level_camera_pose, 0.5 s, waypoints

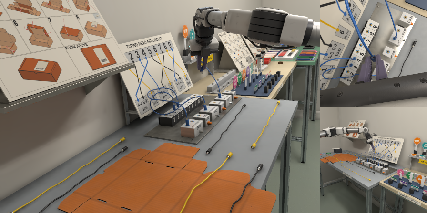R 152 242 1258, -6 90 42, 99 -1 15, 11. Base. Camera 458, -3 30 95, 100 9 0
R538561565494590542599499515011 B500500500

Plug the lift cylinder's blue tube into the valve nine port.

R536573590482570569597499526000
